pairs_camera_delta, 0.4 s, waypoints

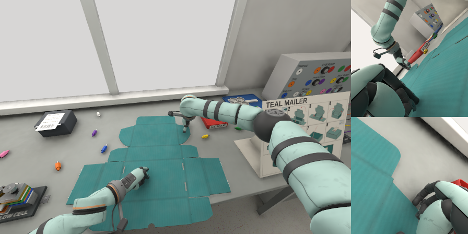R 51 66 723, -9 89 45, 22 -43 88, 31, tips 13 9 91, 13 70 91, 5 37 63. L -108 229 513, 27 39 88, -51 83 -22, 0, tips 17 -37 68, 14 -40 105, 5 -37 63. Base. Head -13 32. Camera 518, 3 -77 -64

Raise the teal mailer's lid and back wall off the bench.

R: position x=-1 y=+5 z=-1 rotation rx=-0.6 ry=+0.0 rz=+0.0 thumb thumb_x=+0 thumb_y=+0 thumb_z=+0 index index_x=-1 index_y=+0 index_z=+1 middle middle_x=+0 middle_y=-1 middle_z=+0 | L: position x=-1 y=+8 z=+10 rotation rx=-0.7 ry=-0.7 rz=+0.4 thumb thumb_x=+0 thumb_y=+0 thumb_z=+0 index index_x=+0 index_y=-1 index_z=-1 middle middle_x=+0 middle_y=+0 middle_z=+0 | base forward=+0 left=+0 turn_left=+0.0
